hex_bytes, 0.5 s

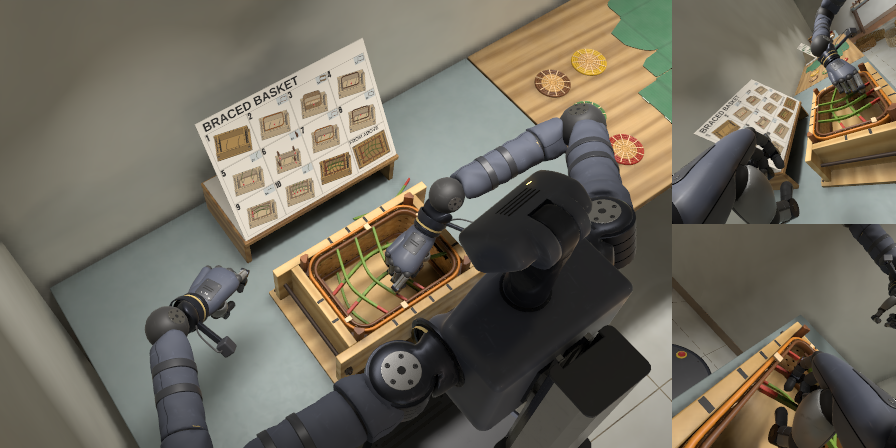R 150 1525 774, -9 99 -8, -65 -12 -75, 11, tips 17 28 107, 18 65 108, 6 44 70, -10 41 61, -22 38 57. L -194 1387 671, 15 95 27, -47 31 -83, 8, tips 18 -30 107, 18 -63 108, 6 -43 74, -10 -41 66, -21 -39 59. Base. Camera 2410, 0 86 52, 100 0 0

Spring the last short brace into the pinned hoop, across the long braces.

809812769800800800E1E8008008008008008008007FD81180180081D80A7FB811800800800800800800E94800800800800800800800800800800800800800800800800800800
